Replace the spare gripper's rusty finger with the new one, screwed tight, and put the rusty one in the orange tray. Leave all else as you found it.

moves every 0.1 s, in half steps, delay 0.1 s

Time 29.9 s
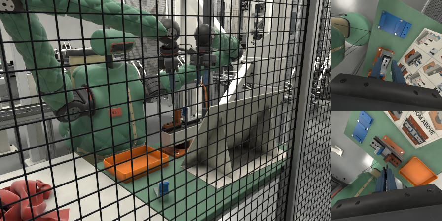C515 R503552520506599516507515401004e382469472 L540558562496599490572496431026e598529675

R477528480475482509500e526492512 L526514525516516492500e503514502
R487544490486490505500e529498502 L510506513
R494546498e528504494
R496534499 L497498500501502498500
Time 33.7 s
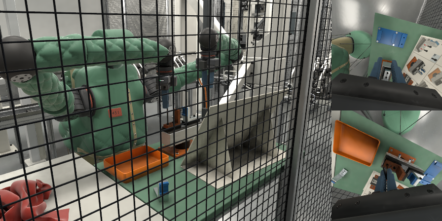C515 R496570517501600501525499597004e398512438 L545561567500600500564500423026e598532677

R501486506500600503500e494448531
R502488507500614500500e490442533
R504488505498618499500e489440537
R504488501500618500500e489440540
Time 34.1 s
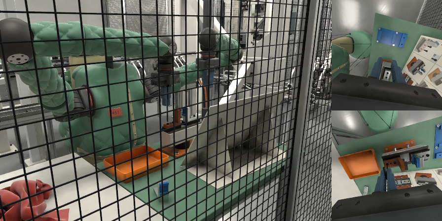C515 R497568518500600500583500555004e396501444 L545561567500600500564500423026e598532677

R503488500501618498500e489440544
R503488500500618497500e489436550
R503490500498614499500e492438552
R504488498500616500500e494440556
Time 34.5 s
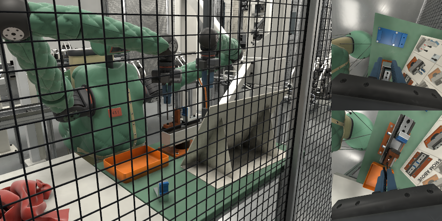C515 R498566518500600500595500469004e392486454 L545561567500600500564500423026e598532677

R504488495500616500500e492438562
R502488494500618500500e492436569
R501488493500616500500e495438572
R498492493498618499500e497436579
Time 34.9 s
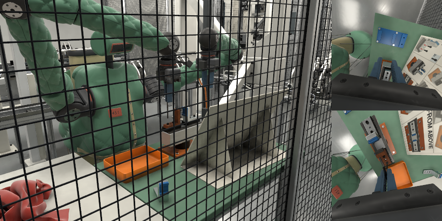C515 R500564517500600501537501407004e389472468 L545561567500600500564500423026e598532677

R495496494498616499500e501438587
R495498494500618500500e505440595
R494496495500616500500e510444599
R494496495499616502500e514446607
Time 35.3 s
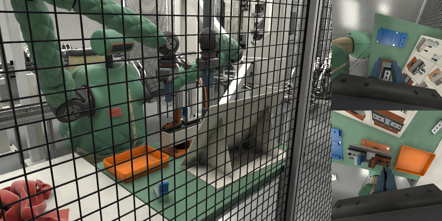C515 R499564516500600501452501412004e386458488 L545561567500600500564500423026e598532677

R491496495499618502500e519448616
R490498497500616500500e524454620
R488498499498616499500e525462608
R491496498499612502500e520482559
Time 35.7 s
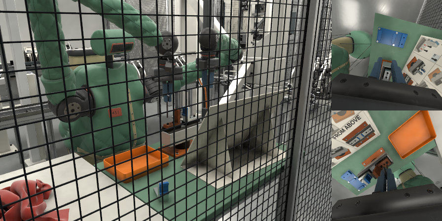C515 R498564515500600501402500482004e387446513 L545561567500600500564500423026e598532677

R490496500500610500500e512498514
R493498499500590500500e508502493
R493498502500572500500e510502490
R495498504500552500500e512502491
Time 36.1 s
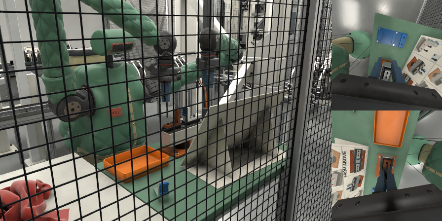C515 R497564515500600500415500553004e387444521 L545561566500600500564500423026e599532676

R495498504500536500500e511502493
R496496502500518500500
R497496500500506500500
hold
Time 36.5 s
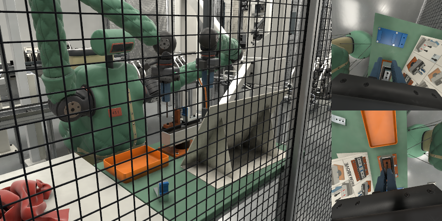C515 R497564515500600500430500571004e387444521 L545561567500600500564500423026e599532676

hold
R497508500e516508477
R499518502e520512465
R498524499e524512463
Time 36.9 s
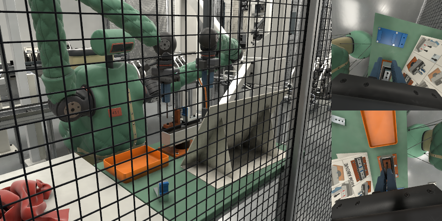C515 R497565515500600500430500571004e388444520 L545561567500600500564500423026e599532676

R500526500e524512466
R499520502e520512467
R496514502e516512469
Re513506480
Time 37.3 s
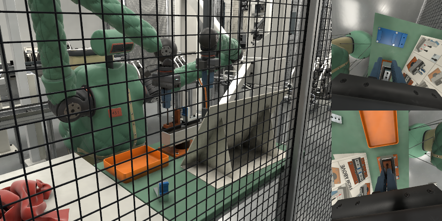C515 R497570515500600500430500571004e390447513 L545561567500600500564500423026e598532676

hold
R497500500
hold
R497500500500492500500
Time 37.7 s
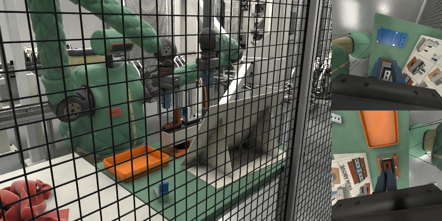C515 R497570515500600500430500571004e390447511 L545561567500600500564500423026e599532676

R498500499500452500500
R500498497500406500500
R502498494503386500500
R502498497503380500500
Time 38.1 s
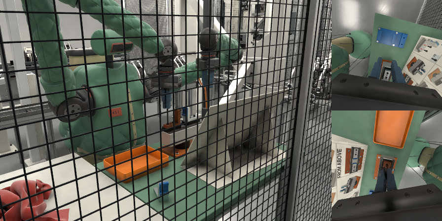C515 R497570515500600499405500531004e389451501 L545561567500600500564500423026e599532676

R502498501501384498500
R504498505500382500500e517568402 L498496503
R502498507500382500500
R502498507502382501500e523572412
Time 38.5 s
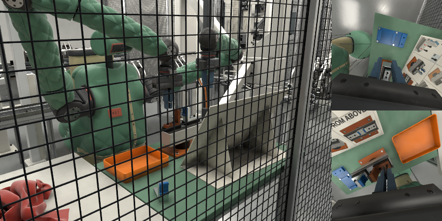C515 R499570515500600499415500447004e388466477 L545561567500600500564500423026e598532677

R499498504503380500500
R498498506503382500500e525572426
R497500508500384500500
R497500510499384502500e531568443
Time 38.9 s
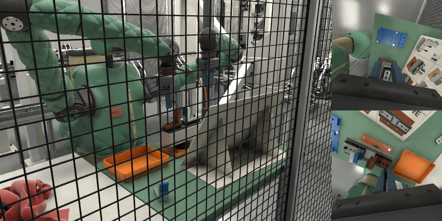C515 R500570516501600500489501401004e391480460 L545561567500600500564500423026e598532677

R495500509499380502500e529570446
R492500507502380501500e525570448
R492500504503380500500e524570450
R491500505500384500500e524566456
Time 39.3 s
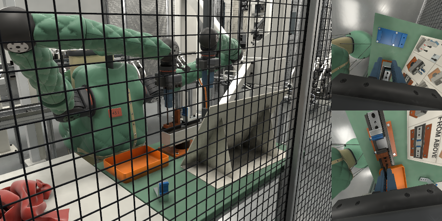C515 R499570518500600500571500430004e395494449 L545561567500600500564500423026e598532677

R489500504500384500500e525566461
R490500503500382500500e524568463
R492498501502384501500e524568466
R490498500502384501500
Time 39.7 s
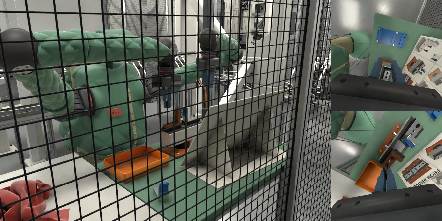C515 R498570518501600500599499510004e399507440 L545561567500600500564500423026e598532677

R491498498502384501500e522564472
R491500498500386500500e522562474
R491500498500388500500e523560477
R494500498500392503500e523560477
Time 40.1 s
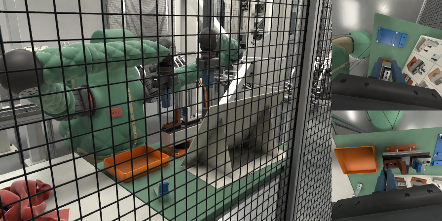C515 R497570517501600500557500582004e402520434 L545561567500600500564500423026e598532677

R496496499500438503500
R496492499502498501500
R496490505500554500500e493474509
R499492507499592502500e491450518
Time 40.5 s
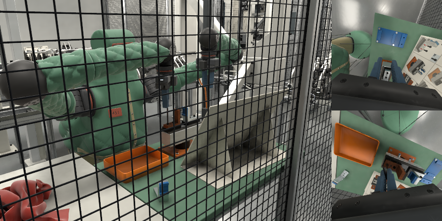C515 R496570517500600501531499595004e404527432 L545561567500600500564500423026e598532677

R499494507500610500500e490448523
R504496505500616500500
R504498501500616500500e489450524
R504498501500616500500
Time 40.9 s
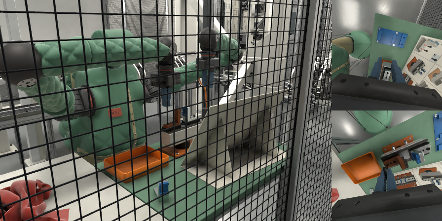C515 R497569518499600500591500542004e401515437 L545561567500600500564500423026e598532677

R503496502498618499500e488444529
R504496501498616499500e488442531
R504496498498616499500e489442534
R504498495500616500500e487446536
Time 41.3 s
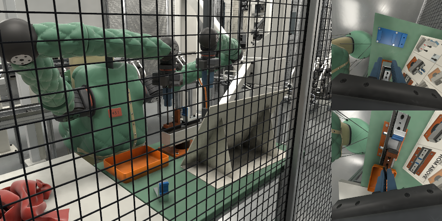C515 R499569518500600500589500455004e398501444 L545561567500600500564500423026e598532677

R501498493501616498500
R501498493500616500500e488444541
R498496493500616500500
R498496496498614499500e492440552
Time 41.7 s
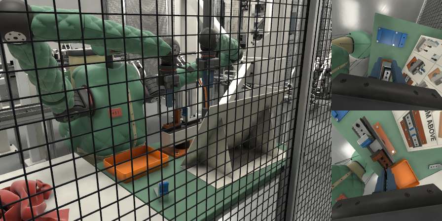C515 R500569517499600501521501402004e394489453 L545561567500600500564500423026e598532677

R496496495498616499500
R495496494500618500500e493436565
R492498494500616500500e495436572
R491496495500616500500e499438577
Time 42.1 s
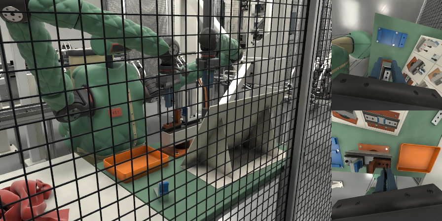C515 R499569515500600501439501421004e390475466 L545561567500600500564500423026e598532677

R492496497500618500500e501438584
R493496499499616502500
R492498501499616502500
R490498500500614500500
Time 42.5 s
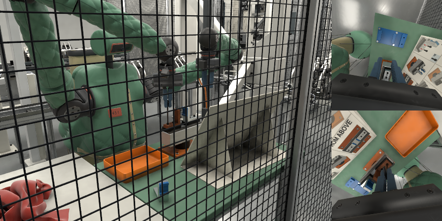C515 R498569515500600501400500499004e388460485 L545561567500600500564500423026e598532677

R492496501498598499500e511466564
R492496501500578500500e509496507
R494498501500554500500e509514472
R496500499500536500500e510518467
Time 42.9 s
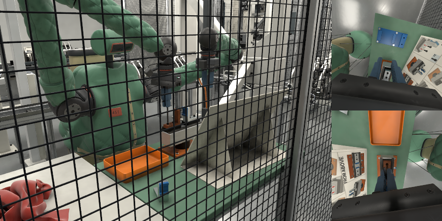C515 R497569515500600500421500562004e387453498 L545561567500600500564500423026e599532676

R496502502500520500500e513516470
R496508505e516518469
R498508503e517514475
Re515510484
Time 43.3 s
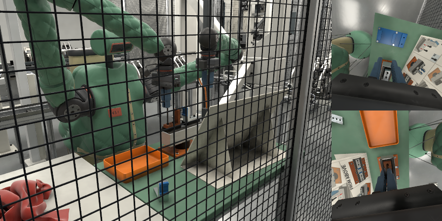C515 R497569515500600499430500572004e387455492 L545561567500600500564500423026e599532677

hold
hold
R496502502e512512481
R498496503e508516473
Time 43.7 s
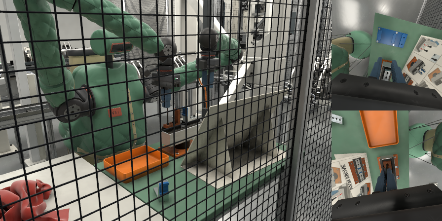C515 R497569515500600500430500572004e387456491 L545561567500600500564500423026e599532677

Re509520469
Re509518472
R496502502500500500500
R496508502
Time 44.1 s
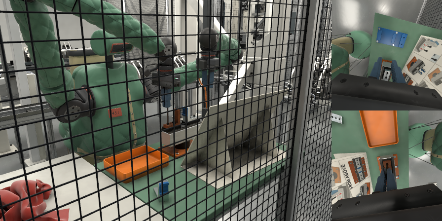C515 R497569515500600500430500571004e386459486 L545561567500600500564500423026e598532677

R497506500
hold
hold
R498500499500450500500
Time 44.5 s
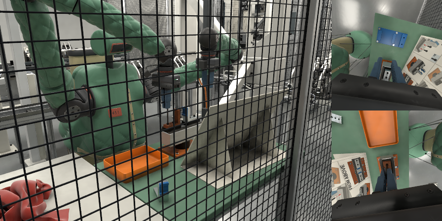C515 R497570516500600500430500571004e387459486 L545561567500600500564500423026e598532677

R501498496500402500500
R502498494503382500500
R502498497503380500500
R503498500501382498500e524572420
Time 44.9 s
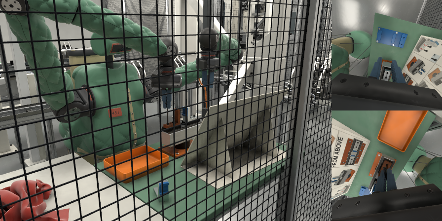C515 R498570515500600500401500510004e388470472 L545561566500600500564500423026e598532676

R503498502500380500500
R502498504500382500500e529568436
R502498507500382500500
R498498506501384498500e529570446
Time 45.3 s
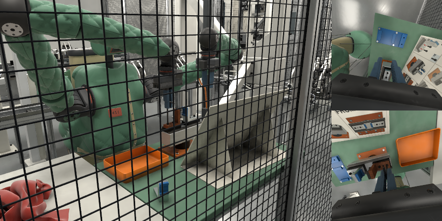C515 R499570515500600500430500429004e391484456 L545561567500600500564500423026e598532677

R498500506503384500500
R497500508502382501500e531568453
R495500509499380502500e532562462
R494500508500384500500e530562465
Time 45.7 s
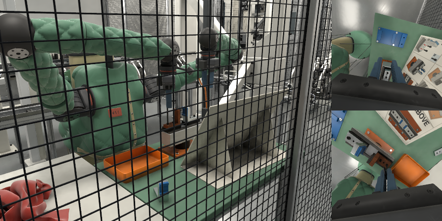C515 R500570516500600500511500401004e396498446 L545561567500600500564500423026e598532677

R494500505502382501500e528566464
R492500504502382501500e527566465
R491500505500382500500e527566468
R491500505500384500500e526564472
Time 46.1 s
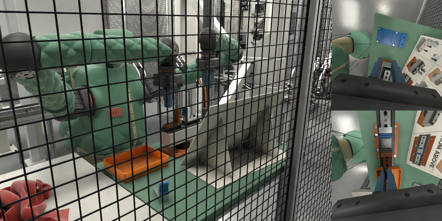C515 R499570518500600500584500446004e401510439 L545561567500600500564500423026e598532677

R489498504500382500500e525566474
R492498501502384501500e522566474
R490498500502386501500
R491498498502386501500e522562479
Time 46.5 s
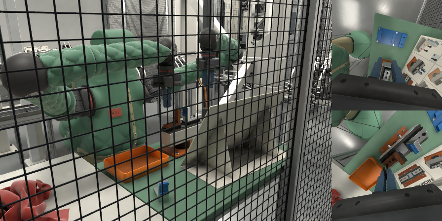C515 R497570518500600500595500531004e405522434 L545561567500600500564500423026e598532677

R492500497502388501500e519558482
R491500498500388500500e521562483
R492500497500392500500e521560486
R495496496500432503500
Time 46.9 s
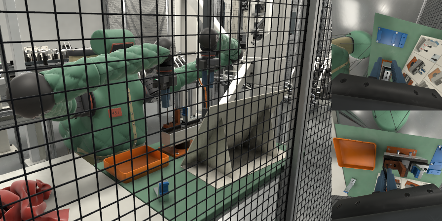C515 R496570517501600500540500592004e408534430 L545561567500600500564500423026e598532677

R497490500500494503500
R496490505500550500500
R498492506500590500500e487460510
R499496504500606500500e486452515
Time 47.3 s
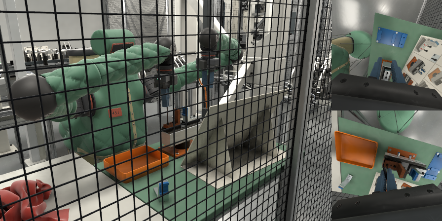C515 R496569517500600500546500589004e409536430 L545561567500600500564500423026e598532677

R502496504500610500500
R505498504500612500500e487450517
R506498502500614500500
R503496502498616499500e485448519
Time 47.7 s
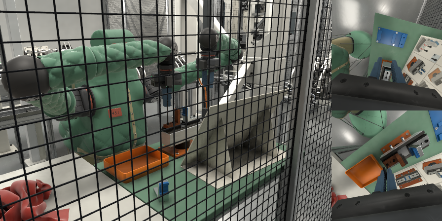C515 R498569518499600500597501524004e405524433 L545561567500600500564500423026e598532677

R503496500498616499500
R501496498500618497500e484450523
R502498497501618498500e482446527
R504496495500618500500
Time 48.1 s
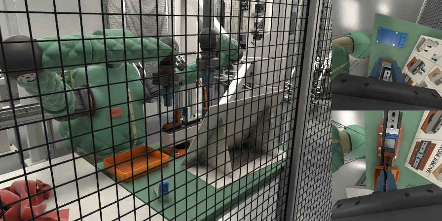C515 R499569518500600500580500440004e401512438 L545561567500600500564500423026e598532677

R502496494500616500500e487448530
R499498494500614500500
R498496493500618500500e482444537
R496496492500618500500
